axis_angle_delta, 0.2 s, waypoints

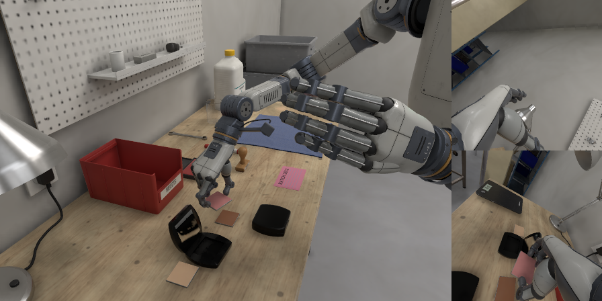R 464 -239 83, -3 4 -100, 91 42 -1, 30, tips 16 16 113, 16 77 114, 6 45 63, -10 43 56, -22 42 51. L 453 54 411, 58 -80 13, -70 -58 -42, 96, tips 15 12 123, 21 -106 124, 4 -106 125, -13 -107 122, -28 -104 102. Camera 679 344 528, -34 -82 -45, -92 39 -2

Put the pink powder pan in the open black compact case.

right position: 2.7 6.4 -2.0; rotation: 0.06 0.00 1.00 14.0; gripper: 1.4; thumb: 0.0 0.9 -0.2; index: 0.1 -1.0 -0.3; middle: 0.0 0.0 0.0; ring: 0.0 -0.1 0.1; little: 0.0 0.0 0.1
left position: 0.0 0.0 0.0
